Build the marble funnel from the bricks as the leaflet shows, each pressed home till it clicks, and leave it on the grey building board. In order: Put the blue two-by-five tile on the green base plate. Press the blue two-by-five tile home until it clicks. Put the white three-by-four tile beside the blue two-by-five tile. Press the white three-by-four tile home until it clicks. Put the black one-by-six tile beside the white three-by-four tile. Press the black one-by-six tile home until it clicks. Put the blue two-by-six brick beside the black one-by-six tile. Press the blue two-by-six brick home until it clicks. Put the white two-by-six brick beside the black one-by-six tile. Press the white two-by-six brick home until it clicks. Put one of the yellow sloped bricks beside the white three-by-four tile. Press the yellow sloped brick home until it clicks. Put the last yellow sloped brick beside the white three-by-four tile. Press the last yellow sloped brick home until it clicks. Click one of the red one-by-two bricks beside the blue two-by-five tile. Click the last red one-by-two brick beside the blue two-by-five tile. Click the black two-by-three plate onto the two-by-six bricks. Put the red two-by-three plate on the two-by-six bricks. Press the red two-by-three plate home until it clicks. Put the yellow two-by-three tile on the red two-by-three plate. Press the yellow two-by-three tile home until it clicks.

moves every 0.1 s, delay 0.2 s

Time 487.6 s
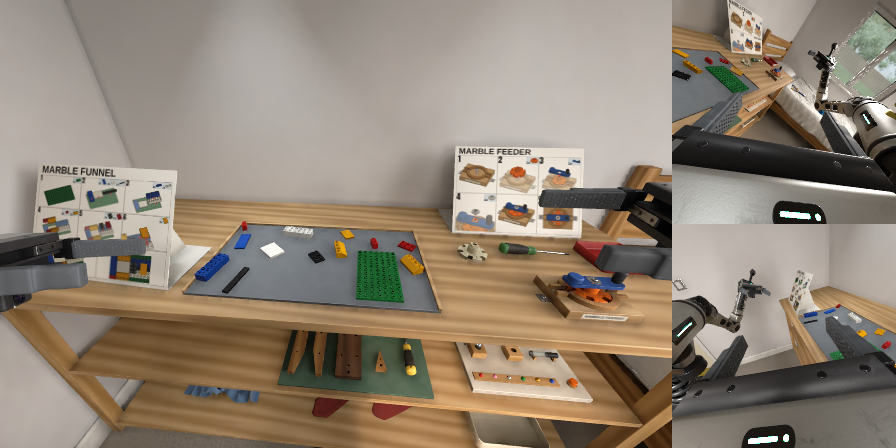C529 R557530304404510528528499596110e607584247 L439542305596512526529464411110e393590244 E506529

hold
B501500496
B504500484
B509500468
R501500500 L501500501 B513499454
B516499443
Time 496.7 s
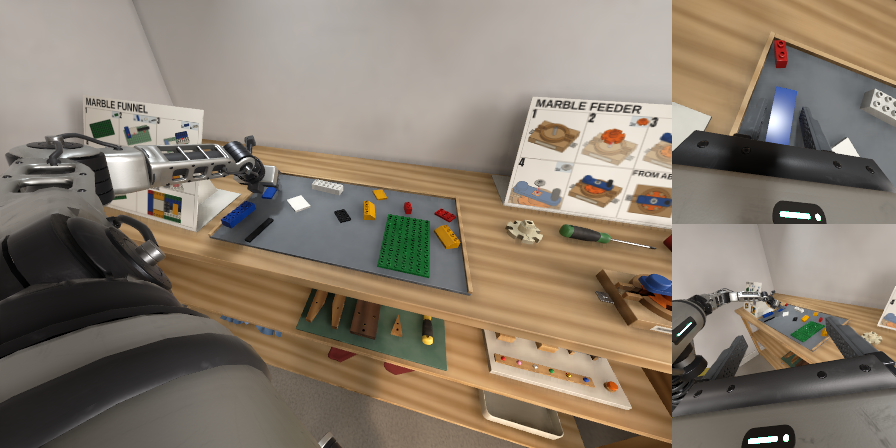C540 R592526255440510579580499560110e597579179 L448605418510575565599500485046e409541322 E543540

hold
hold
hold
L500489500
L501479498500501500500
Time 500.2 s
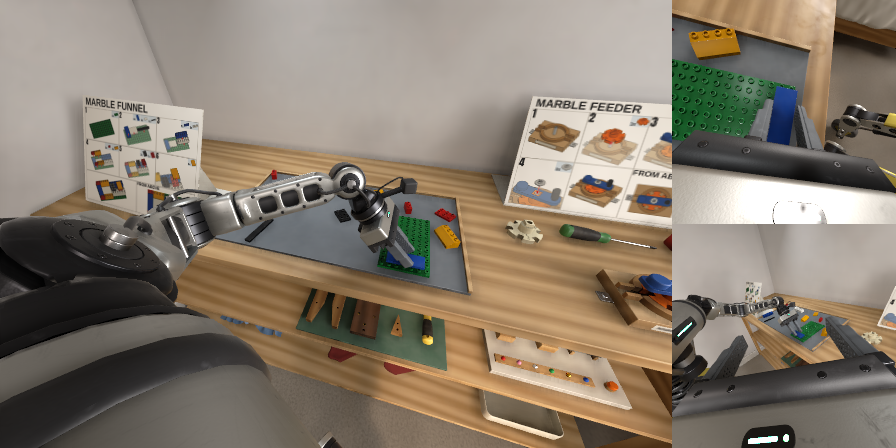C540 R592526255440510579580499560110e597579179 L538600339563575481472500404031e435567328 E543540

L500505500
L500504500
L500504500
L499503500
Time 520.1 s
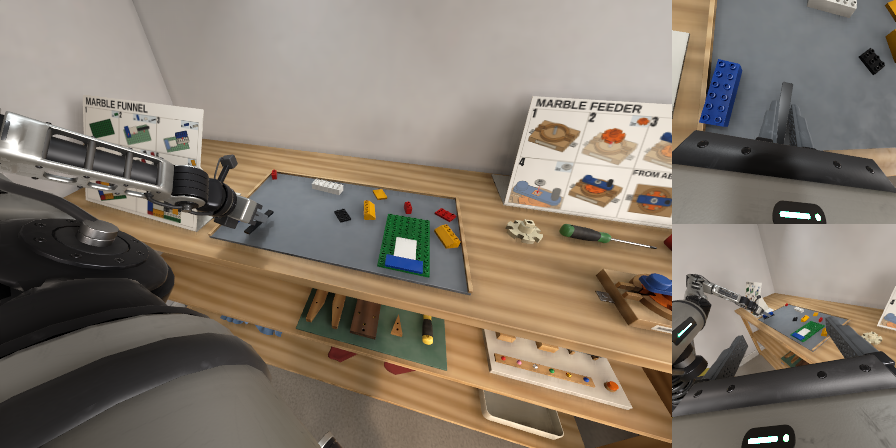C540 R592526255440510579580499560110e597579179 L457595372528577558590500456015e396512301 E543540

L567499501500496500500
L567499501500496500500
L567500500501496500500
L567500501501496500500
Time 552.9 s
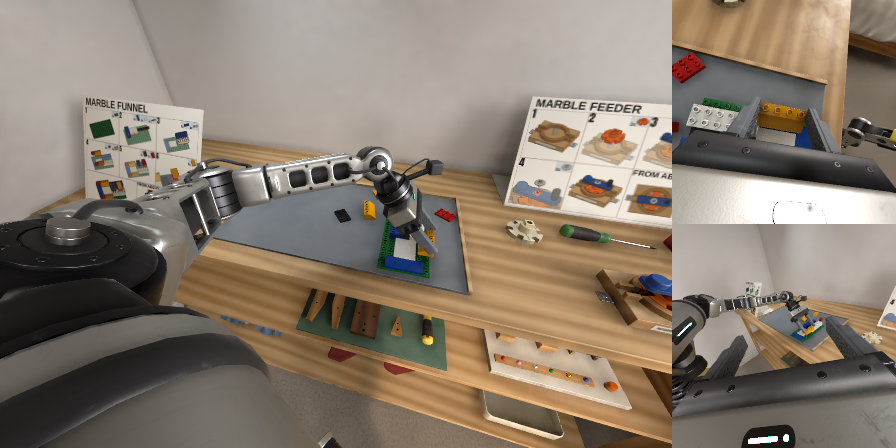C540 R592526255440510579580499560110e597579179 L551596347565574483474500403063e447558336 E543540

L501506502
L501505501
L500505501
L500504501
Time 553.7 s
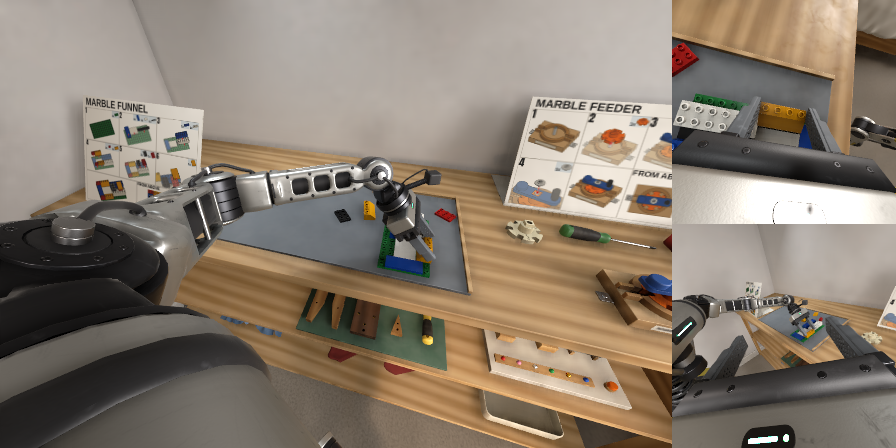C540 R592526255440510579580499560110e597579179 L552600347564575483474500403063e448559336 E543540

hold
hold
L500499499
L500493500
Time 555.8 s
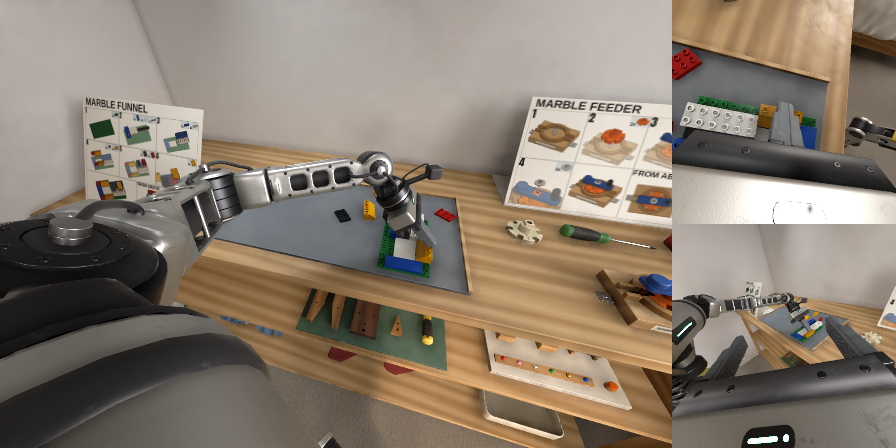C540 R592526255440510579580499560110e597579179 L552597347564575483474500403000e447558336 E543540

L497512500500500502500
L495517500500500504500
L494521499499500506500
L493525499499500507500
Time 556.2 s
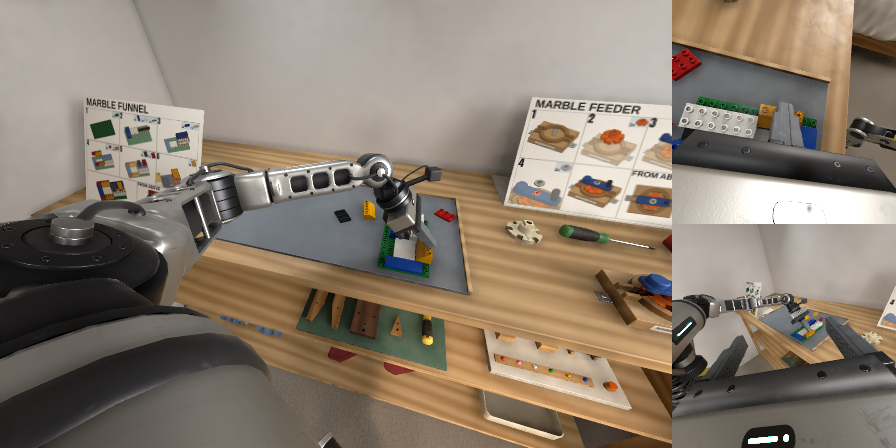C540 R592526255440509579580498560110e597580180 L552598348565574483474501403000e447559336 E543540

L493528498
L492529498
L492529498499501507500
hold
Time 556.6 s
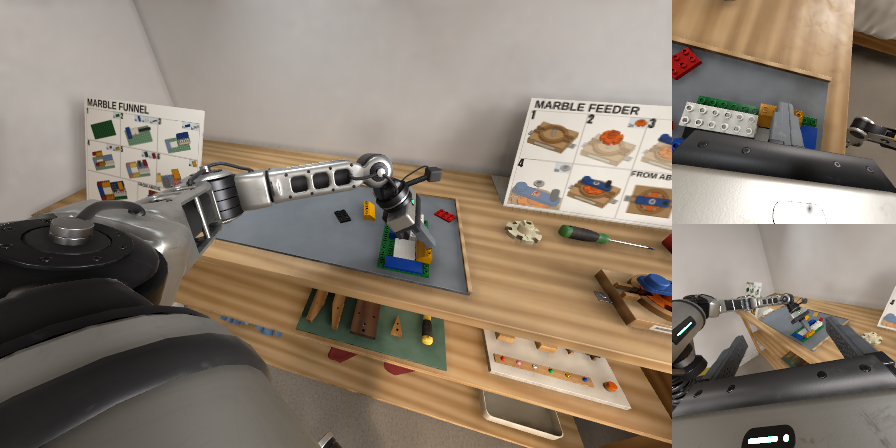C540 R592526255440509579580498560110e597580180 L552598348565574483474501403000e447559337 E543540

hold
L496516499499500504500e500498501
L499504500500500501500e499497501
L501502499
L502502500
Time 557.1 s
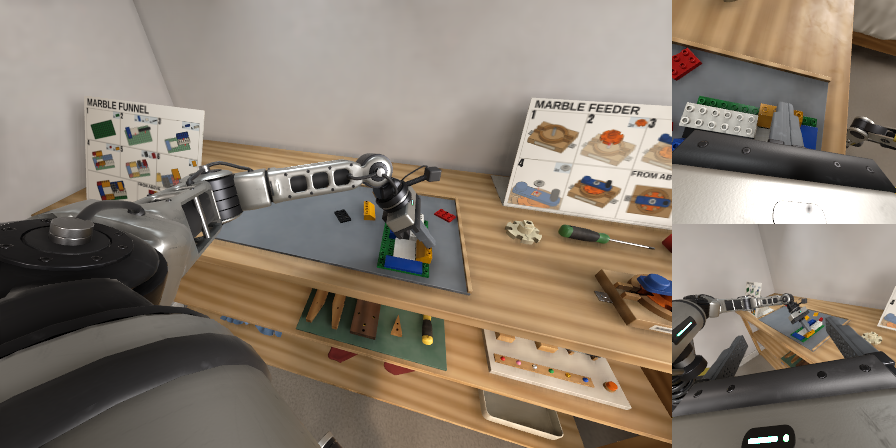C540 R592526255440510579580499560110e597579180 L551597347565574483474501404000e446558336 E543540

L502502501500500501500
L500502502
L498502502
L497501502
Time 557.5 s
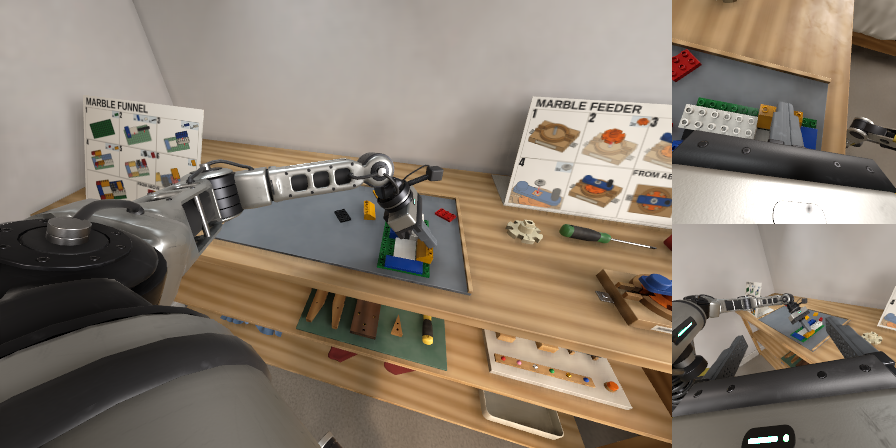C540 R592526255440510579580499560110e597579179 L552597347565574483474501404000e447558336 E543540

L497501501
L497501500
L498502498
L499502497
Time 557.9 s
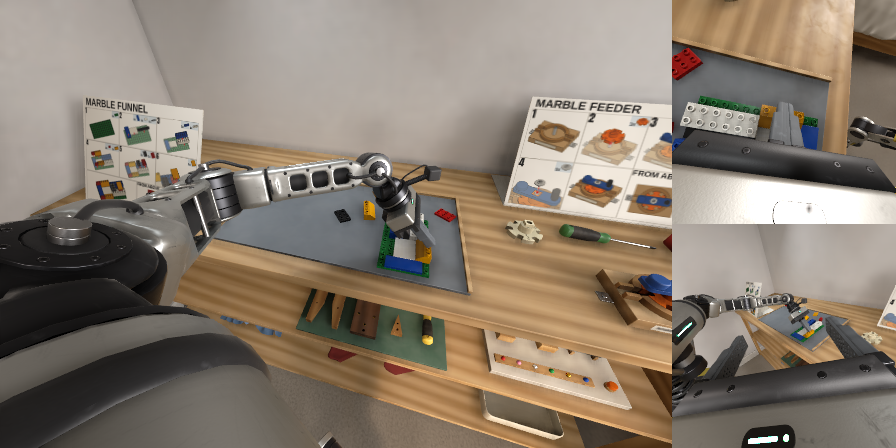C540 R592526255440510579580499560110e597579179 L551597347565574483474501403000e446558336 E543540

L501502496
L502502497
L503502498
hold
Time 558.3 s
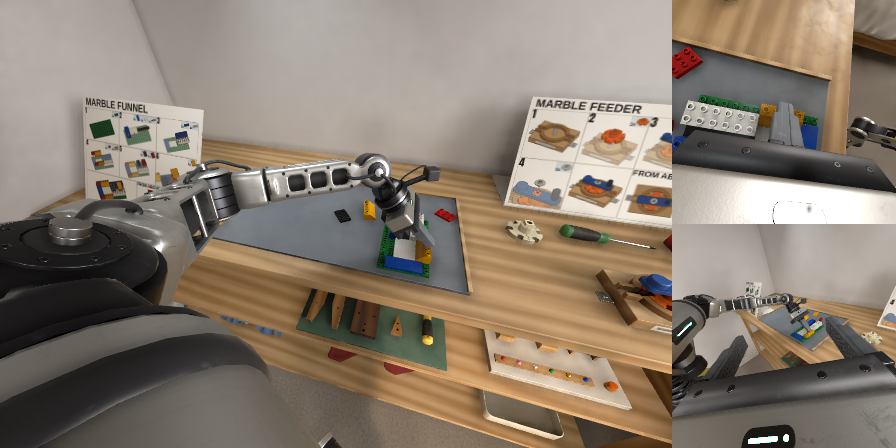C540 R592526255440510579580499560110e597579179 L551598347565574484474501403000e446558336 E543540

L502502500
L500504500499500501500
L498510500499500502500
L496516500499500504500
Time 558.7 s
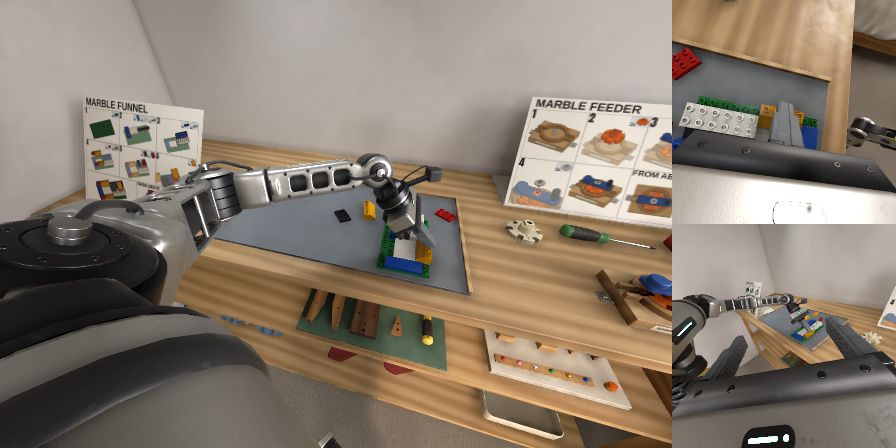C540 R592526255440510579580499560110e597579179 L552598347565574483474501403000e447558336 E543540

L494521499500500505500
L492525499500501507500
L492526498
L494525498
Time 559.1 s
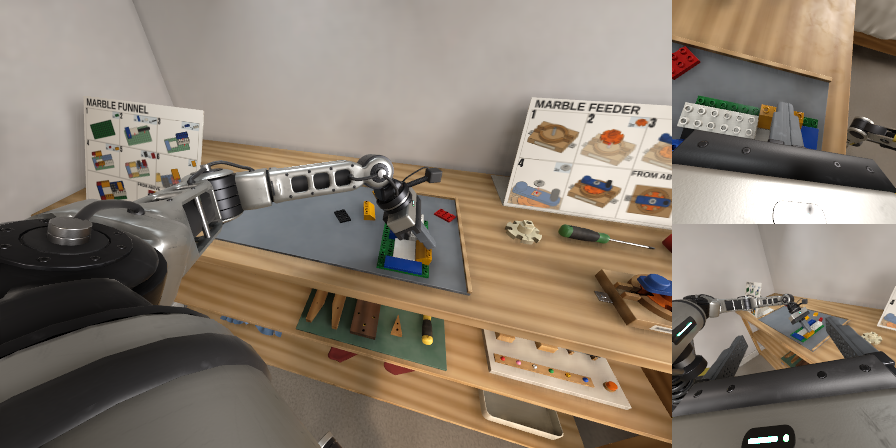C540 R592526255440509579580498560110e597580180 L551599348564575483474501403000e448558337 E543540

hold
hold
L497511499499500503500
L499498501500500501510
L496489505500499501508
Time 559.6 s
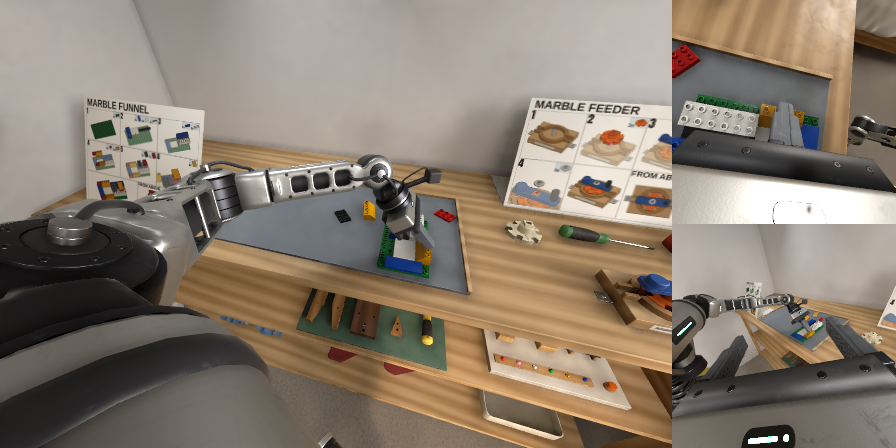C540 R592526255440509579580499560110e597580180 L551598348564575483474500403000e447558337 E543540

L491482513501498500520
L480487529500496500500
L468496546500494500526
L462500554500493500500
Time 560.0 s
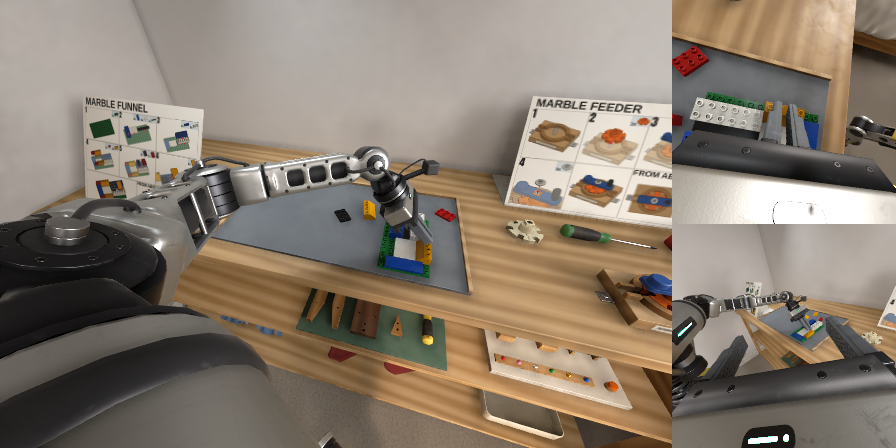C540 R592526255440510579580499560110e597579180 L546593354564575485477500403027e443555337 E543540

L461500555500493501521
L461500554500493501500
L464501550500493500507
L472503538500494500500
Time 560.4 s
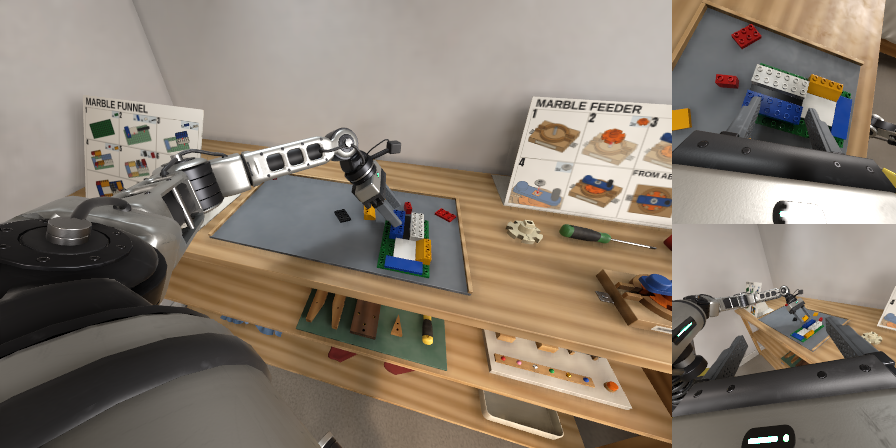C540 R592526255440510579580499560110e597579179 L532593374565576491486500401070e438553336 E543540

L483504525500496500500
L492505512
L498506504
L500505500
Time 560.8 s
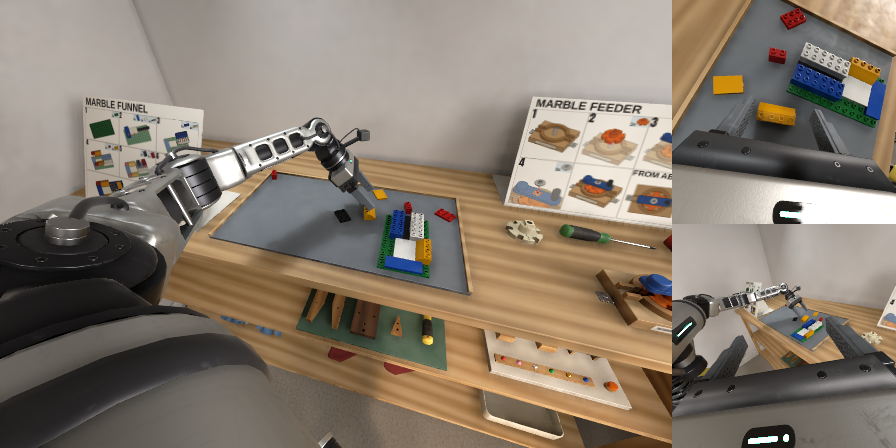C540 R592526255440510579580499560110e597579179 L521595389566575495493500400077e439552336 E543540

hold
L500502500
L500501500
hold
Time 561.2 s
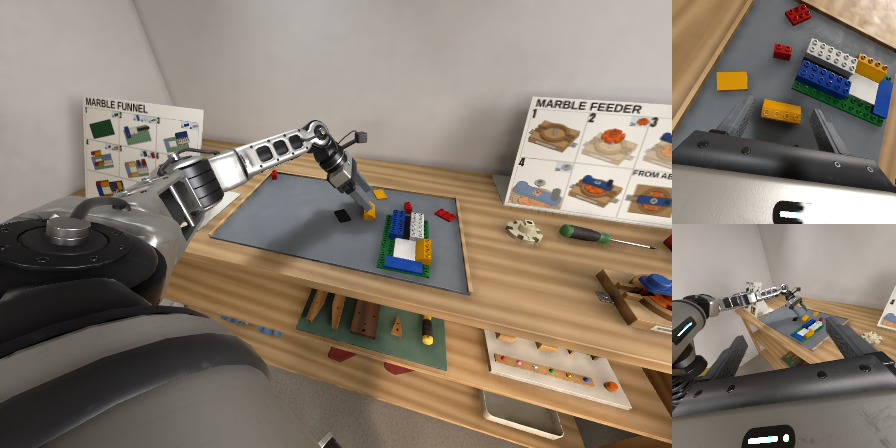C540 R592526255440510579580499560110e597579179 L521596389565575495493500400077e439553336 E543540

hold
L499508500
L499515499
L500518499
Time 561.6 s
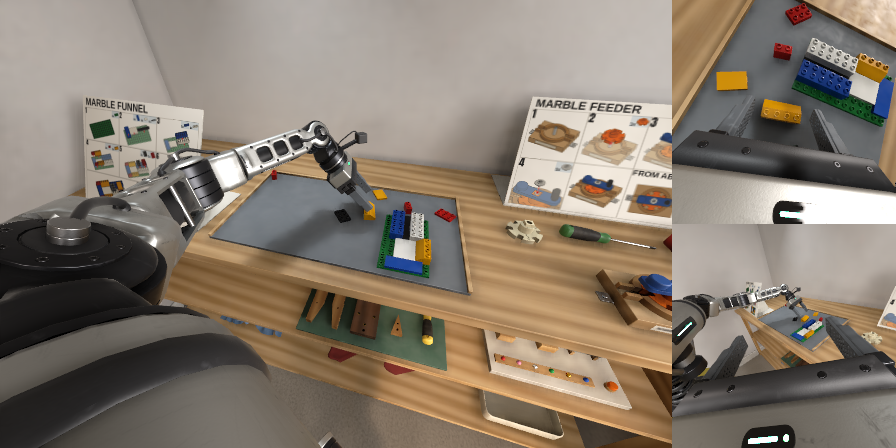C540 R592526255440510579580499560110e597579179 L521598389565576496493500400077e439553336 E543540

L500515500
L500509500
hold
L500500500
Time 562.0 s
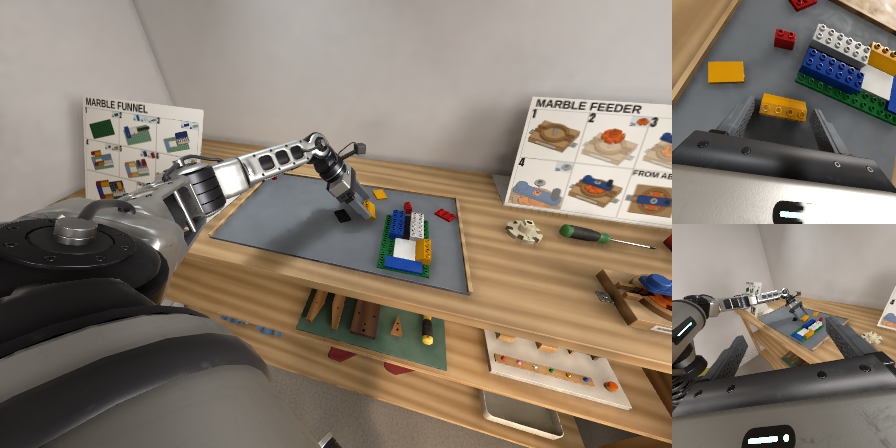C540 R592526255440510579580499560110e597579179 L521603389565576495493500400077e440556335 E543540

L500500500500500500475
hold
hold
hold
hold
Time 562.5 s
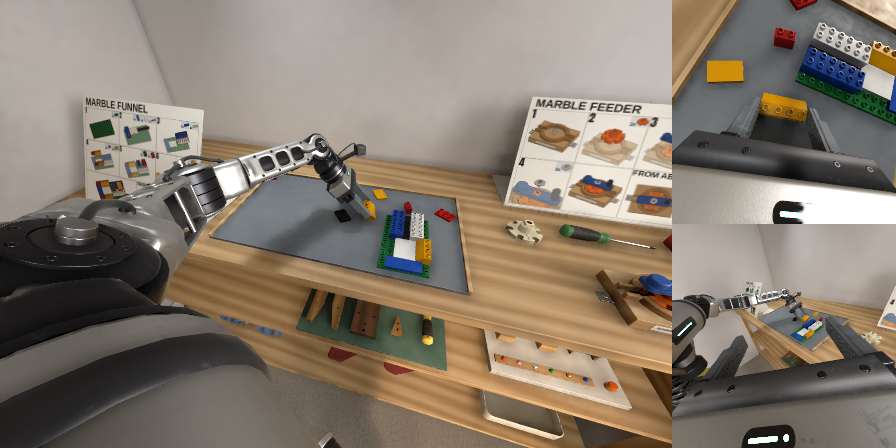C540 R592526255440510579580499560110e597579179 L521603389565575495493500400063e440556335 E543540

hold
L500490500
L500478498
L502470491500501500500
L504472480500503500500
L508482461500507500500
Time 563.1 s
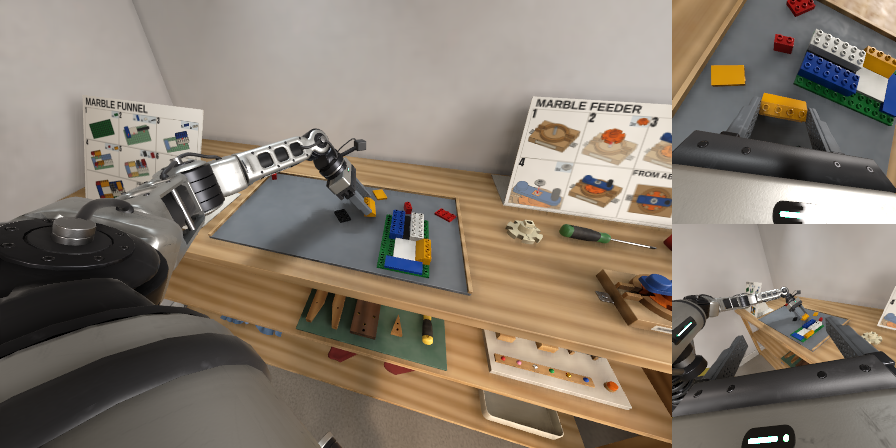C540 R592526255440510579580499560110e597579179 L521597388565576496493500400063e438553335 E543540

L511493445500509500500
L512500439500510500500
L511501443499509500500
L509504458499507500500
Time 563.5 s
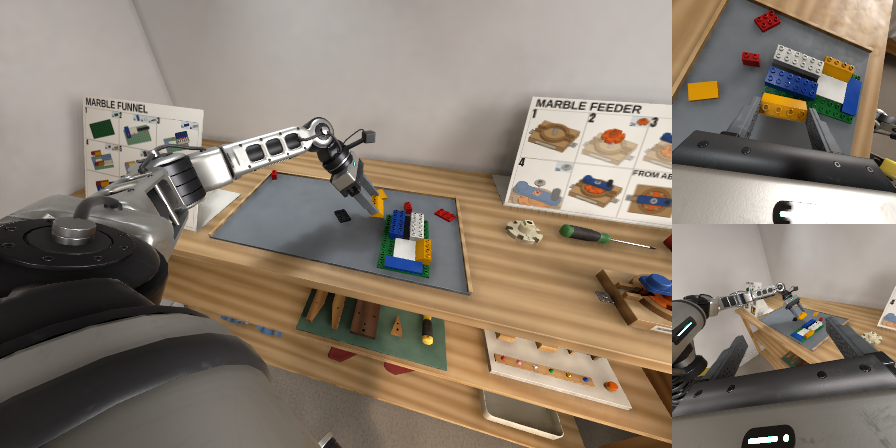C540 R592526255440510579580499560110e597579179 L525591370564576490483501401063e430550333 E543540

L506507474499505500500
L502508488
L501507496e499498500
L500505500
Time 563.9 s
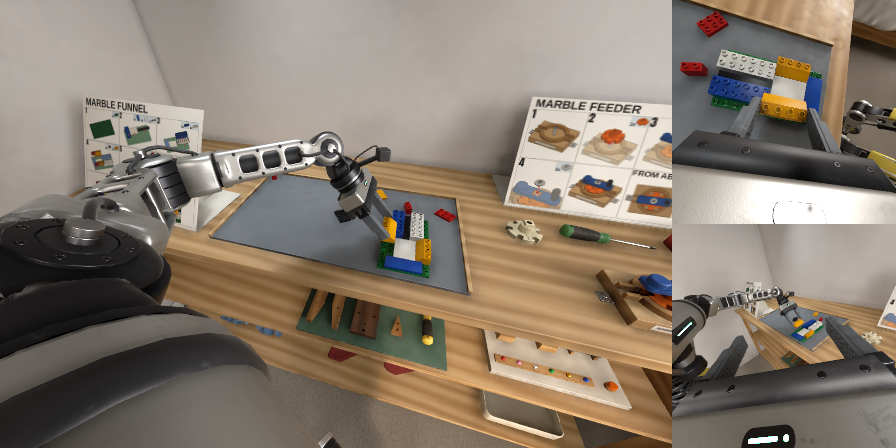C540 R592526255440510579580499560110e597579179 L528593354563576483474500403063e428551332 E543540

hold
hold
hold
hold
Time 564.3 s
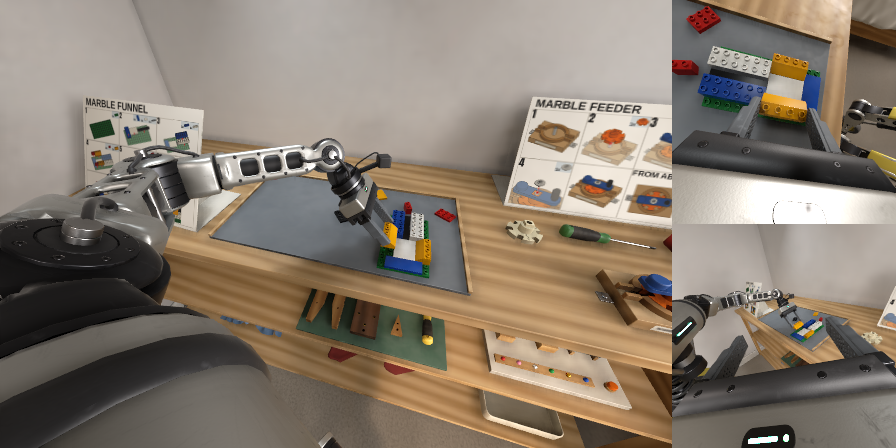C540 R592526255440510579580499560110e597579179 L528594353563576483474500403063e428550332 E543540

L499503500
L498506500
L498509500
L499510500
L500508501
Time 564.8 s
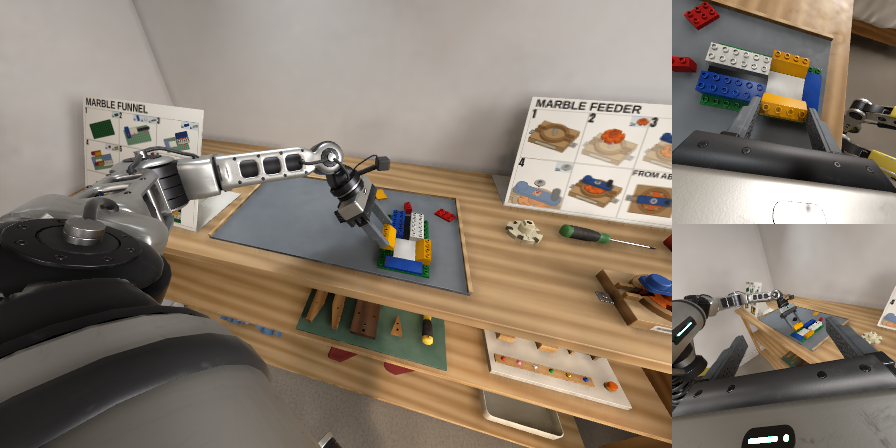C540 R592526255440510579580499560110e597580179 L527597353563576483474500403063e428551332 E543540

L501506502
L501505502
L500505501
L500504500
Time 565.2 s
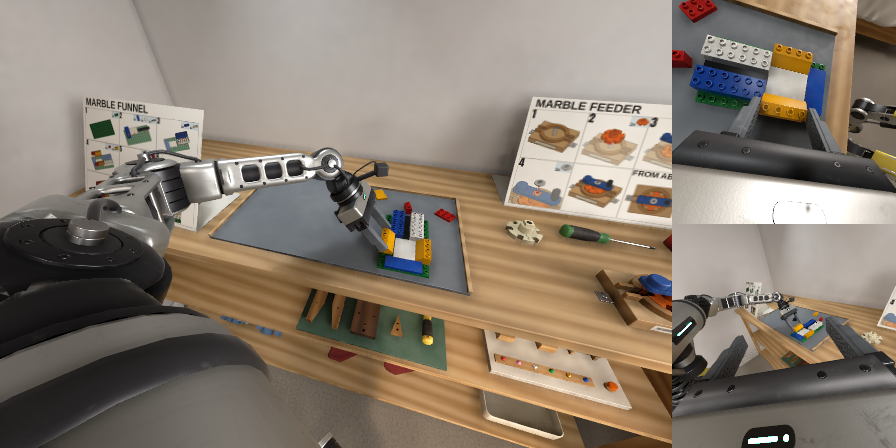C540 R592526255440510579580499560110e597580179 L528600354563576483474500403063e428552332 E543540

L501504500
hold
L502502499500500500510
L502502499500500500506
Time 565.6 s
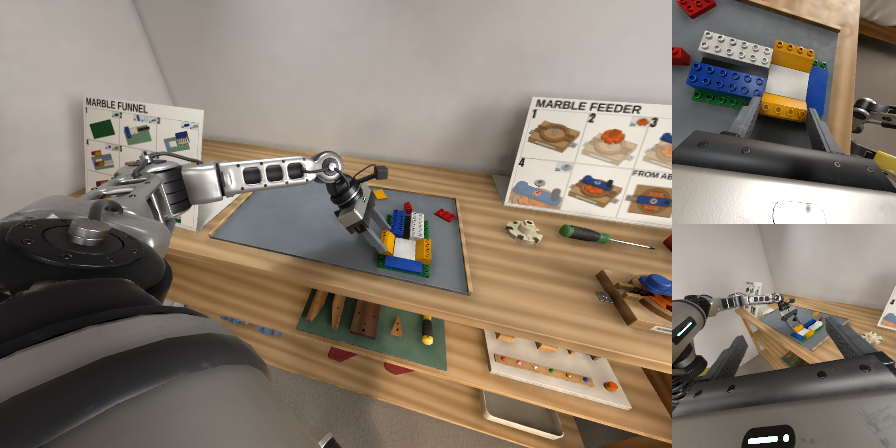C540 R592526255440510579580499560110e597580179 L528601354563576483474500403063e428552332 E543540

L502499499
L500491500
L500485500
L502486499
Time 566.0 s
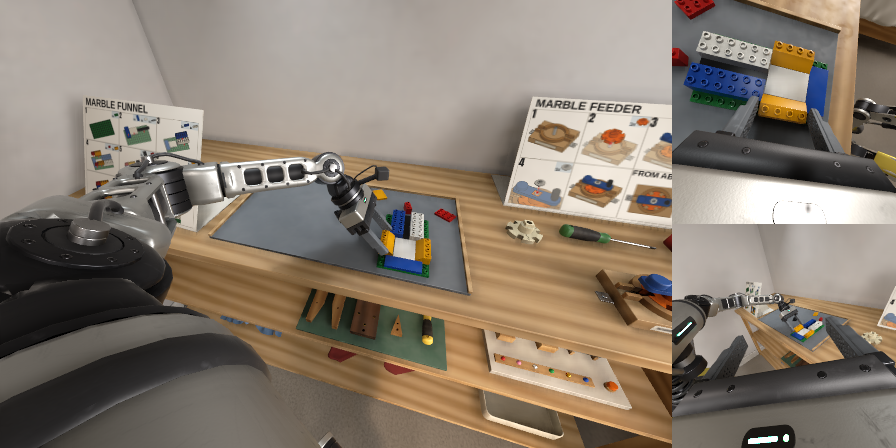C540 R592526255440510579580499560110e597579179 L528600354563576483474500403069e429552332 E543540

L504492498
hold
hold
L500500500
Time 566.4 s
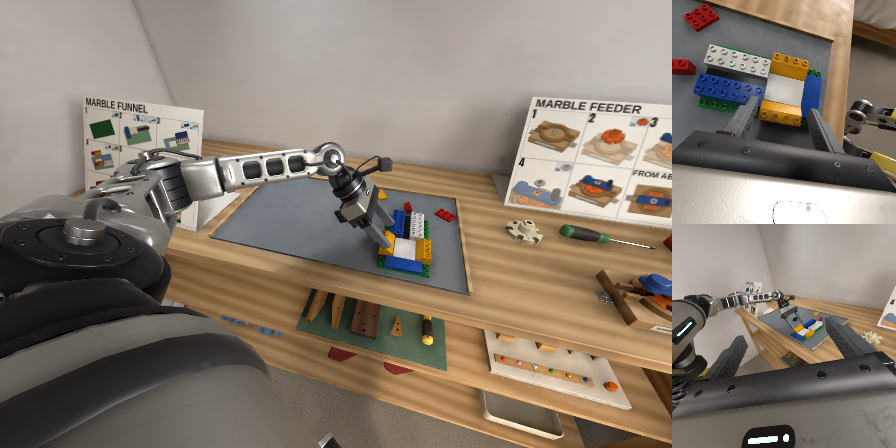C540 R592526255440510579580499560110e597580179 L529596353563576483474500403069e429551333 E543540

L500500500500500500460
L500500500500500500460
L500500500500500500460
L500500500500500500469
hold
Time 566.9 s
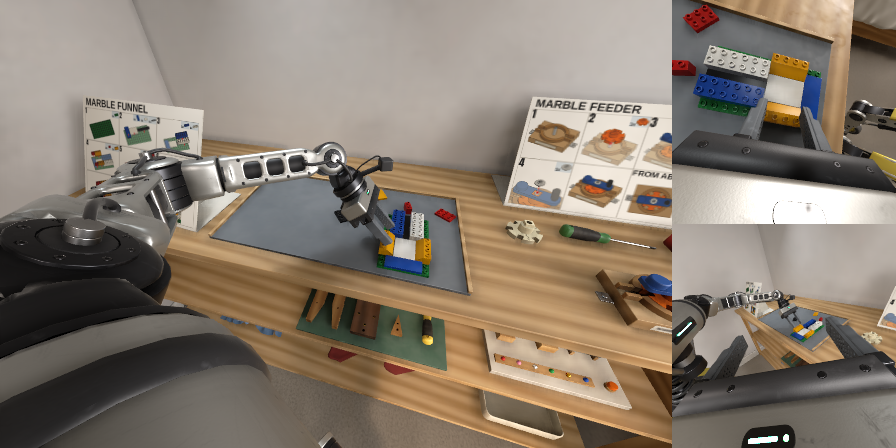C540 R592526255440510579580499560110e597580179 L529596353563576483474500403021e429551333 E543540

hold
L500501500
L500504500
L500506500
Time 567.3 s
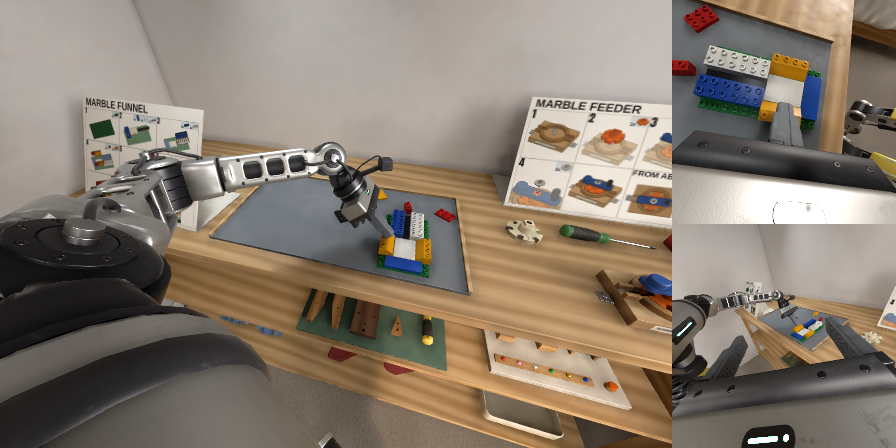C540 R592526255440510579580499560110e597580179 L529596353563576483474500403000e429551333 E543540

L500505500
L500506500
L500508499500501501500
L499512498500501502500
